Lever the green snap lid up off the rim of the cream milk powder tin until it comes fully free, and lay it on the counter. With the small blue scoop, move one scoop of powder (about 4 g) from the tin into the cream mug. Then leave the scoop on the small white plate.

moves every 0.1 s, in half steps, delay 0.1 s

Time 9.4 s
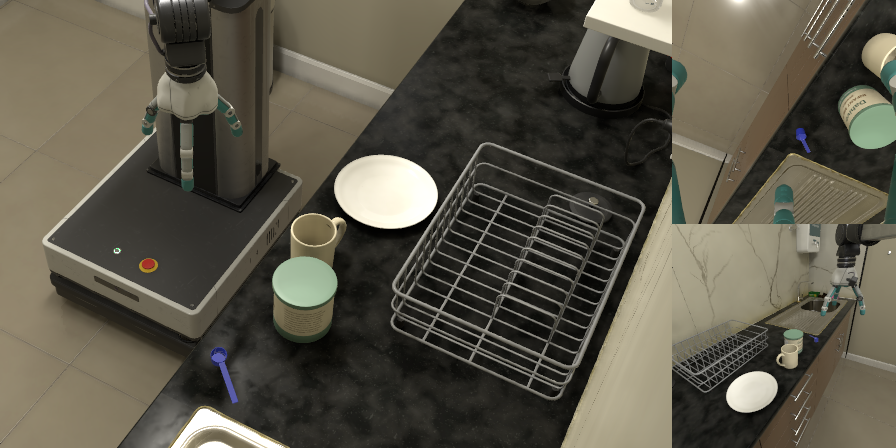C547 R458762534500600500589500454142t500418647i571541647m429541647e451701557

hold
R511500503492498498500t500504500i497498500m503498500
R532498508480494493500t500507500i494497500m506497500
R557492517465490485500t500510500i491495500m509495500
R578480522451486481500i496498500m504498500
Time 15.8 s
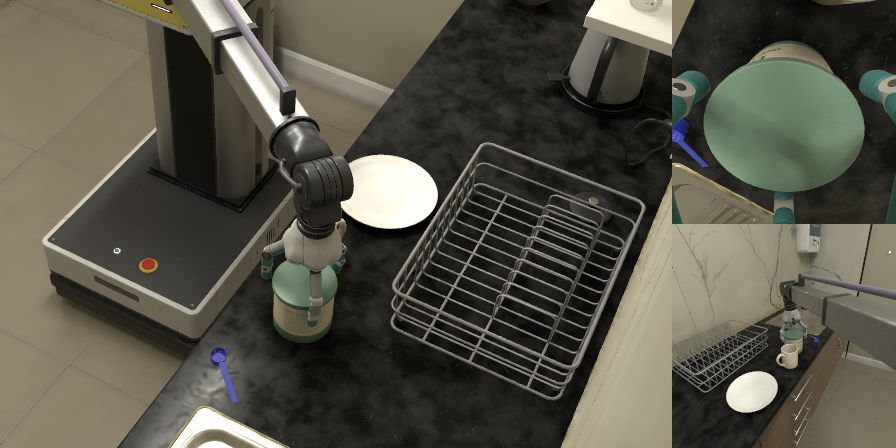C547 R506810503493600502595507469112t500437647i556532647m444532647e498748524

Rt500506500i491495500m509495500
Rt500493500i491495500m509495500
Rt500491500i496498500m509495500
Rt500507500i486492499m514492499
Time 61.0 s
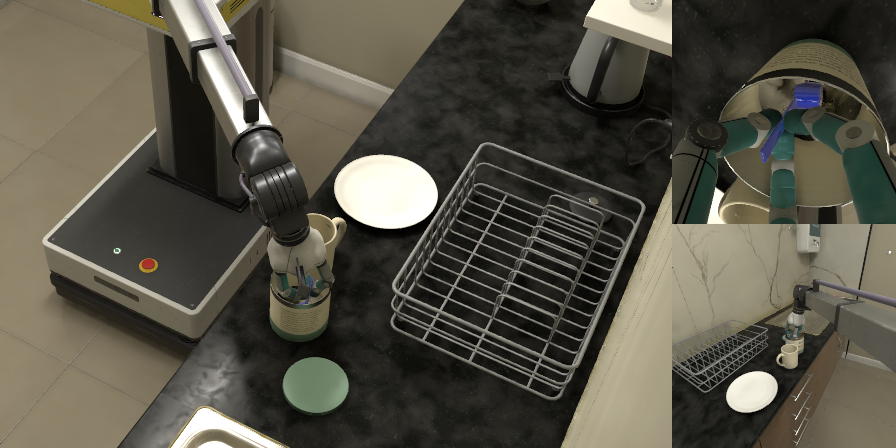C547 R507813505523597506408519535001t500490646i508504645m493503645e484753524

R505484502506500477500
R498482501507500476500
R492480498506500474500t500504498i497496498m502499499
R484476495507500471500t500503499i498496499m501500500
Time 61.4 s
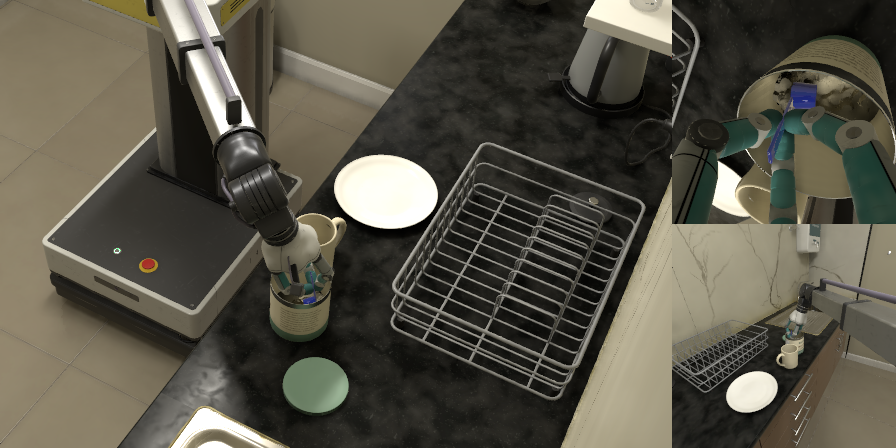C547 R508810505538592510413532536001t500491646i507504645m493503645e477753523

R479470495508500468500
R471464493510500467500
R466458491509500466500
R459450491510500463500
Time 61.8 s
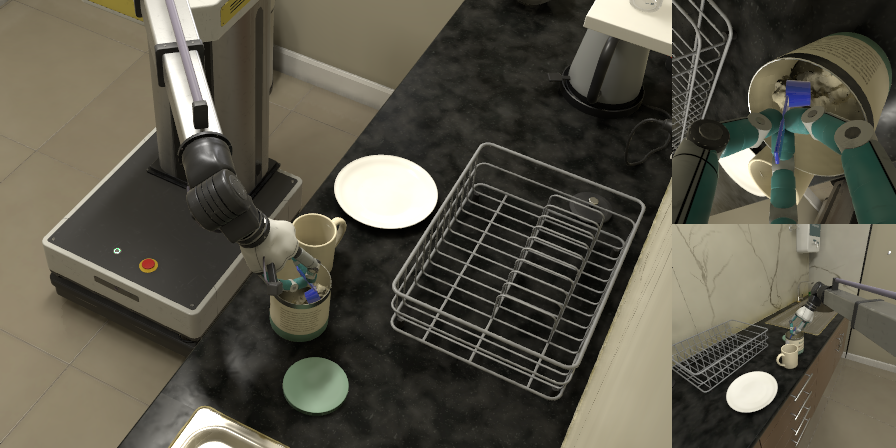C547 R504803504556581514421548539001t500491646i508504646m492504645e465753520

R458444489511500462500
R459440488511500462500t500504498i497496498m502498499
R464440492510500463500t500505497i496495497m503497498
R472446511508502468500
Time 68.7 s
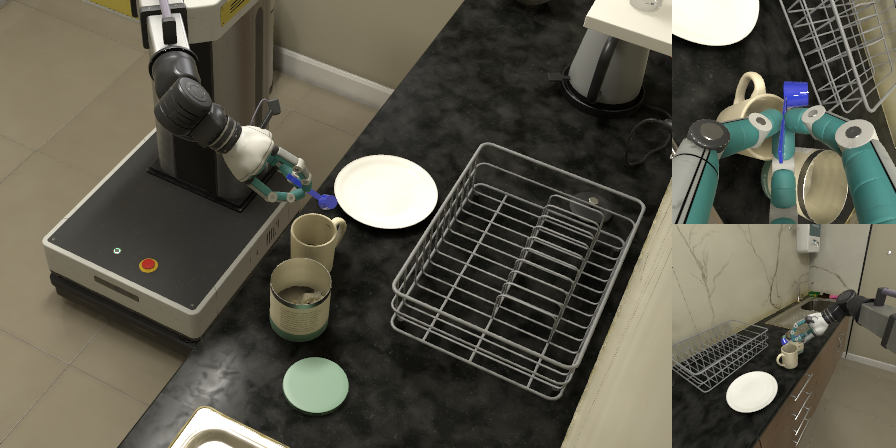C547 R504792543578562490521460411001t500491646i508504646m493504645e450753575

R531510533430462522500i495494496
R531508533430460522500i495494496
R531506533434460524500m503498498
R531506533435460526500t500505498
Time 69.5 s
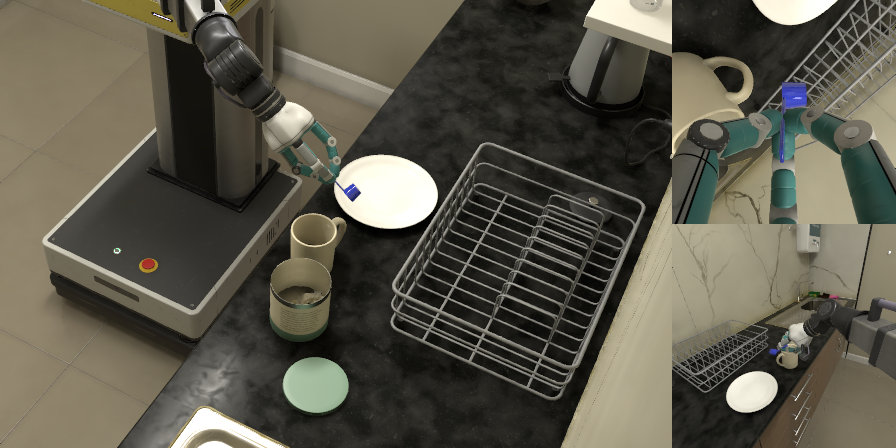C547 R516795555566568468571430498000t500491646i508503646m493503645e465753599

R531500533438460536500
R532498535439460538500
R532496535442460540500
R531496533443460542500
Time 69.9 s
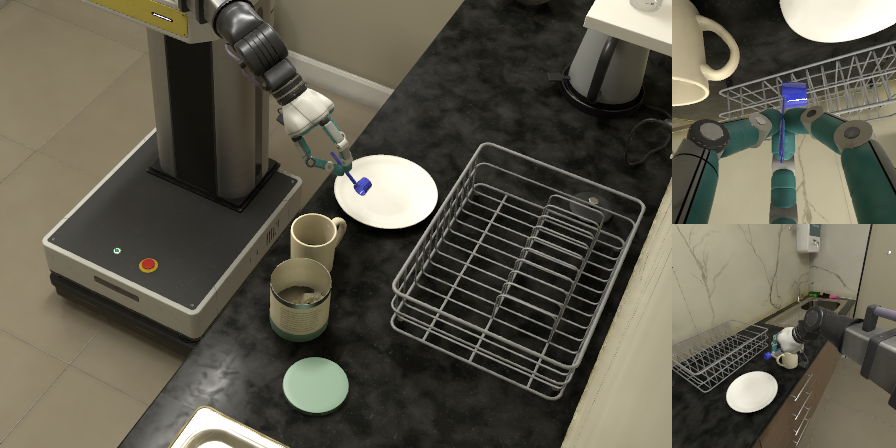C547 R522795562560567457579458545000t500491646i508503646m493503645e472753611

R531494533443460542500m503499499
R531494533444460544500
R531492533445460546500
R533490532447460549500
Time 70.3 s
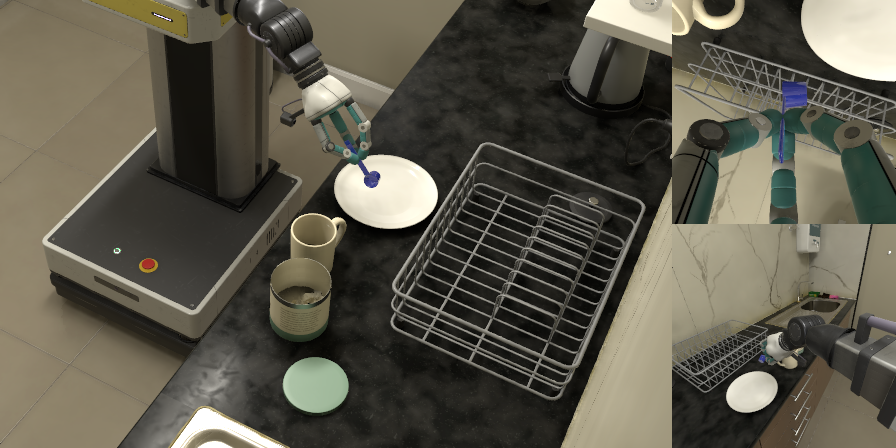C547 R528794567554566448570499571001t500491646i508503646m493503645e478753619

R533488532448462551500
R533488532451462552500
R531486533452464553500
R531484533452464553500
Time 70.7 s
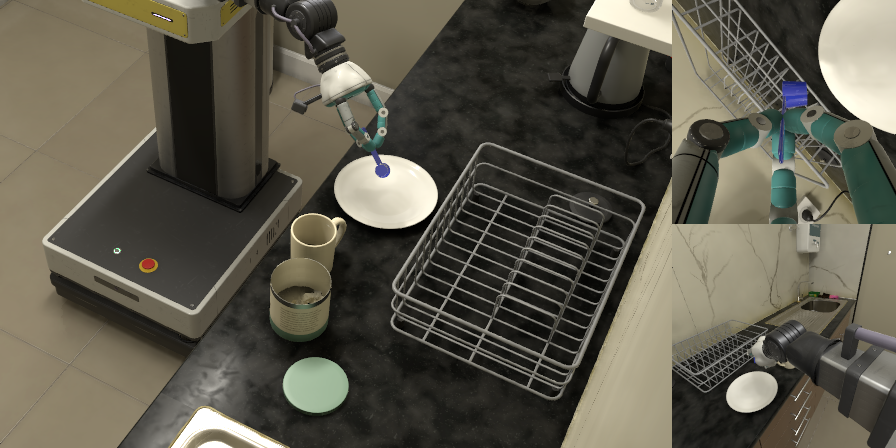C547 R535792574546562437536552577001t500491646i508503646m493504645e489753631

R531484531457468551500
R526486527462472548500
R520488521471478539500
R515490515479484528500
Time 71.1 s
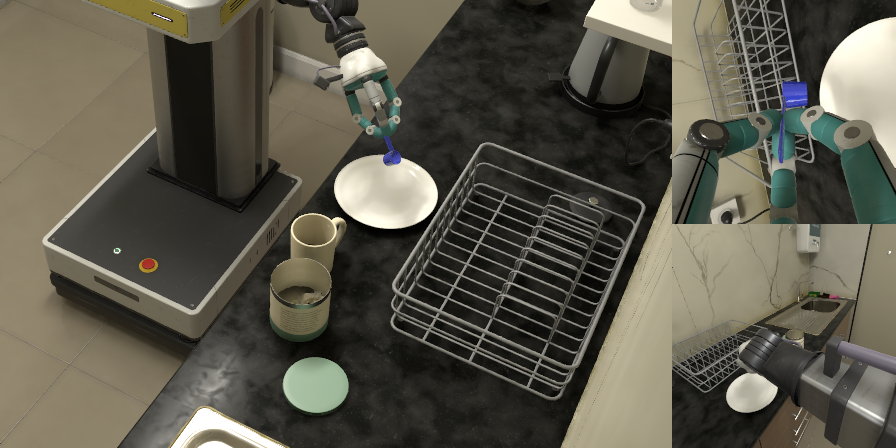C547 R540789579541558429502577564001t500491646i508503646m493504645e494753637

R507494510490492515500
hold
Rt500506497m502498499
R500500500500500500500
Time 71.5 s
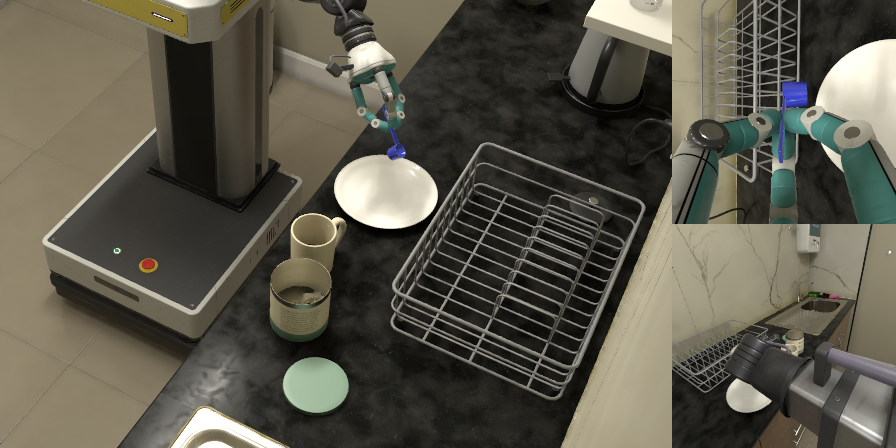C547 R542788581538556426487582555001t500491646i508503646m493503645e497753640

hold
R500502500
R500512500e499512498
R500526500e499526498
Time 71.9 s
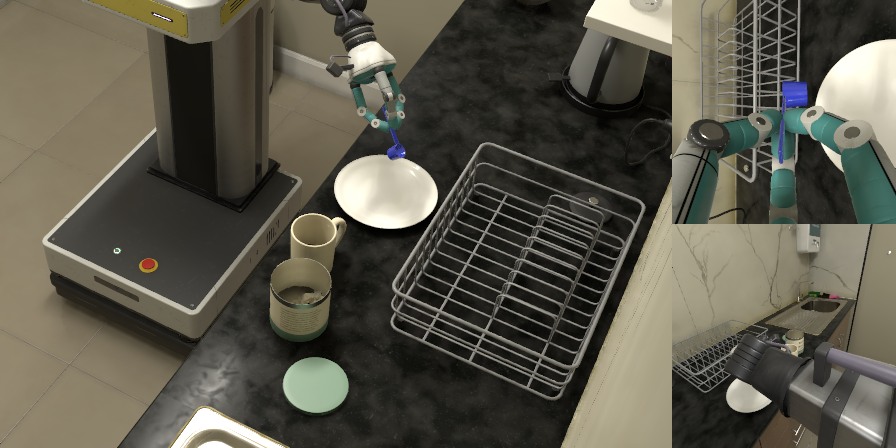C547 R542788581538556426487582556001t500491646i508503646m493503645e497753640

R500542500e499540498
R500552500e501546497
R500562500e502550495
R500562500e502548495
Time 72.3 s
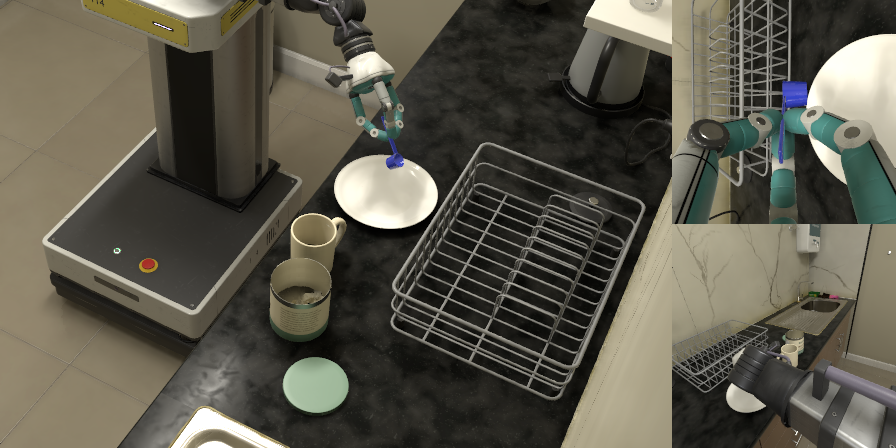C547 R542795581538556427487582556001t500491646i508503646m493503645e497760640

R500558500e501548497
R498554501e499548498
R500554500e499548498
R500556500e499548498
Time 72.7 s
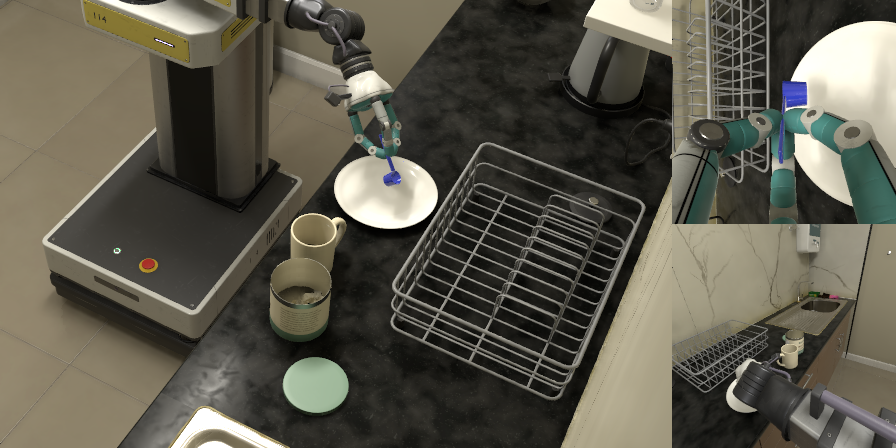C547 R542807582538557427486581557001t500491646i508503646m493503645e497773640

R500554500e501548497
R500554500e499548498
R500554500e499548498
R500552500e499548498
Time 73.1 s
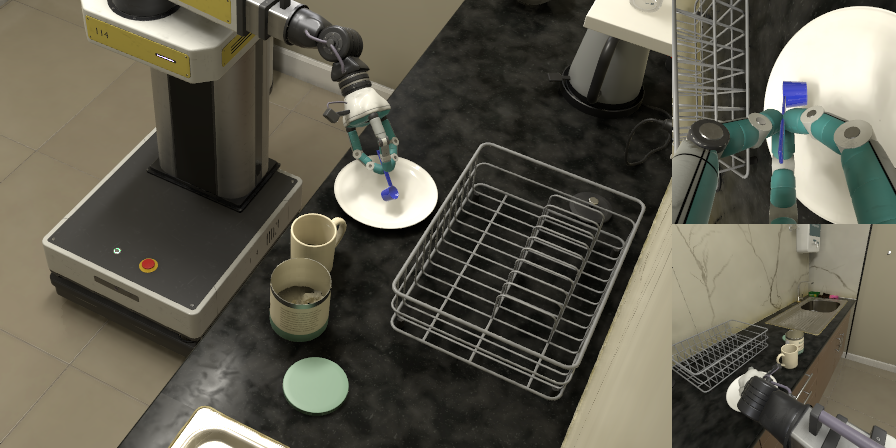C547 R542817581538557427486581557001t500491646i508503646m493503645e497783640

R498544501e496548502
R500532500m504499498e496538502
Ri495495497m505498498
Rt500504498i495495497m503499499
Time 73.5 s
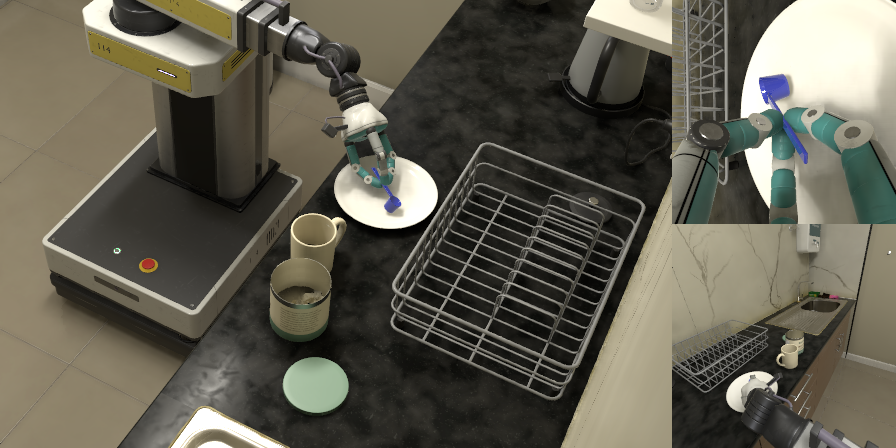C547 R542824581538556426487582555001t500491646i508504646m493504645e497790640

Ri496495497m501500499
Rt500503499i495495497
hold
Ri495496497m502498499
Rt500502499i498498498m501499499
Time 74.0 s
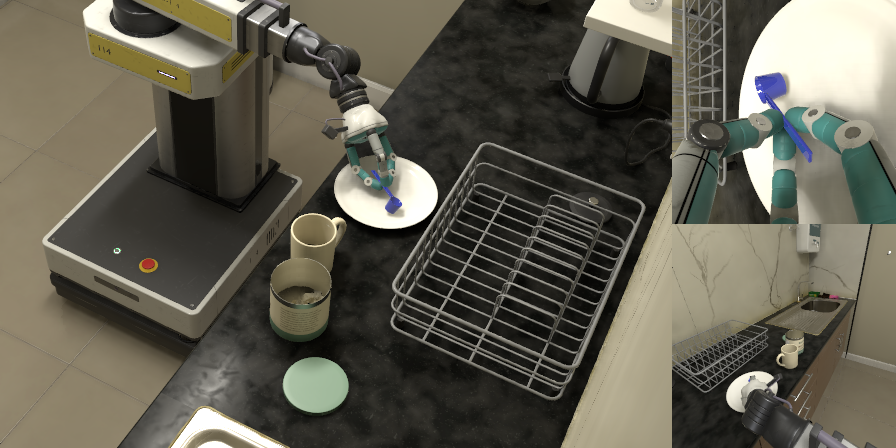C547 R542825581539556426487582555001t500491646i509504647m493504645e497790640

Rt500500499i500500499m500500501
Rt500499500i501500500m499501500
hold
Rt500499500i501500500m499501500
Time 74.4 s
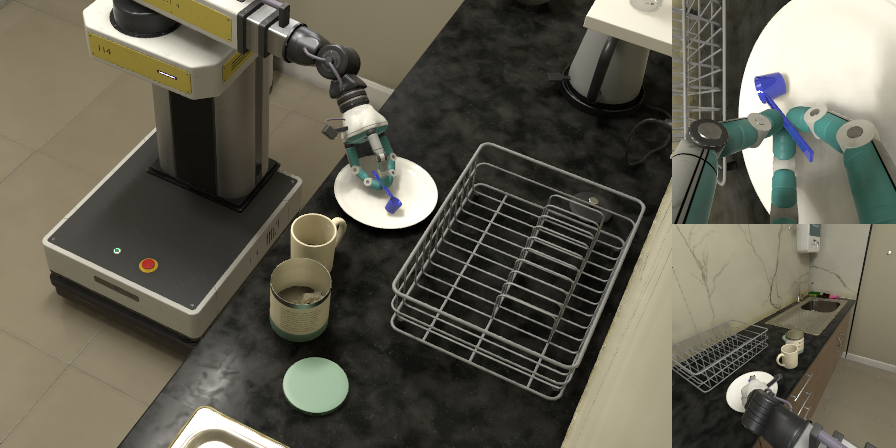C547 R542825581539556426487582555003t500490646i510505647m493505646e497790640

Rt500498500m498501500
Rt500494500i505502499m495503500
Rt500490500i508505499m492505500
Rt500488501i510506500m489506501
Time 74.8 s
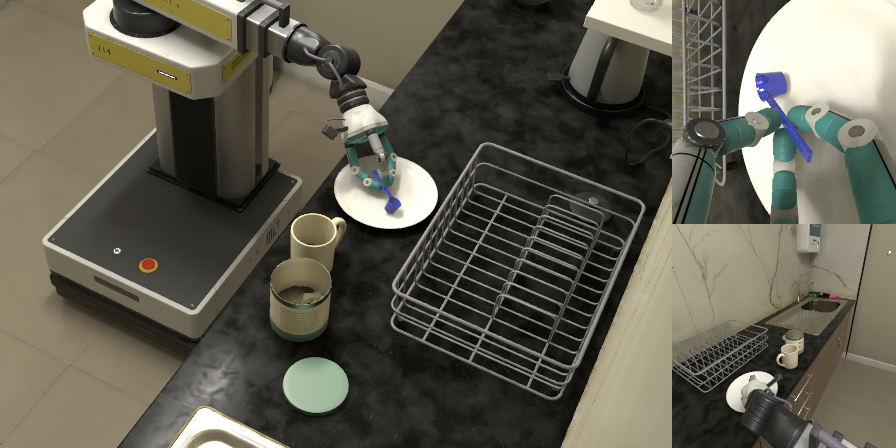C547 R542825581539556426487582556010t500487646i512506647m490506645e497790640

Rt500488500i510507500m488506501
Rt500489500i510506500m488506501
Rt500491500i508505500m491505500
hold
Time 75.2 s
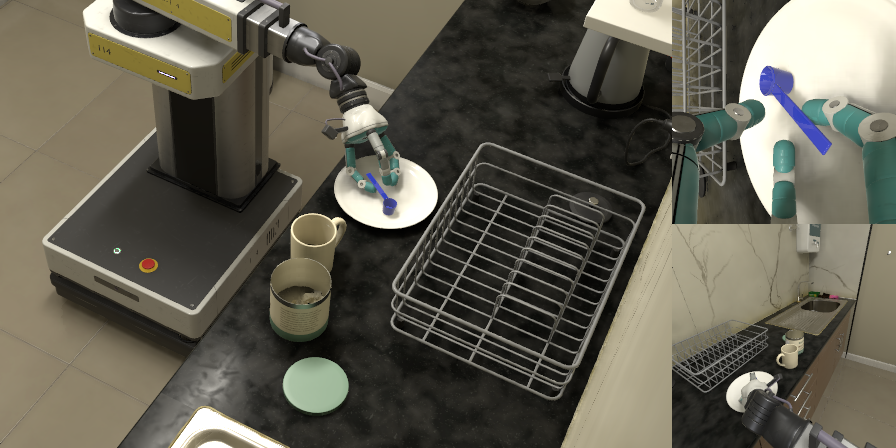C547 R542825581538556426487582556038t500472646i524513646m477513646e497790640

Rm497502500
hold
hold
hold
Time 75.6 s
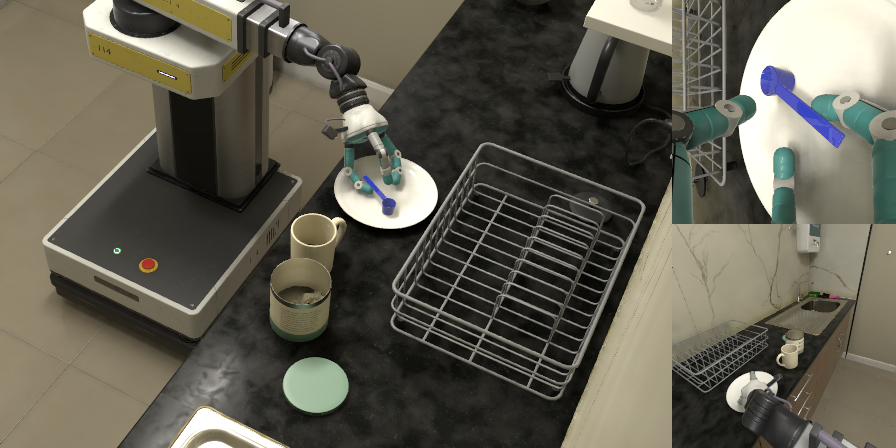C547 R542825581539556426487582556047t500468646i527515647m473516646e497790640

R500492500e499492498
R500480500e499480498
R498464501e498464501
R498450501e496456502
